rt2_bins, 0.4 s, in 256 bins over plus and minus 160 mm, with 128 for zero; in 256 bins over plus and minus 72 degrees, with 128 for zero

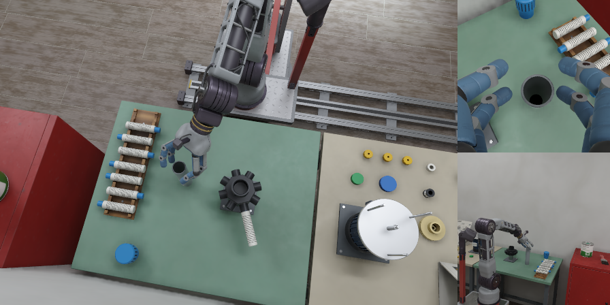R 763 -134 940, 60 -36 -71, -51 -86 1, 54, tips 18 -35 146, 18 35 147, -18 35 147, -18 -35 147. Base. Camera 963 46 1804, -30 -5 -95, -17 99 0

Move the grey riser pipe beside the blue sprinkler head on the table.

0 129 127 125 128 128 128 147 128 128 128 128 128 128 128 125 128 128 131 128 128 128 128
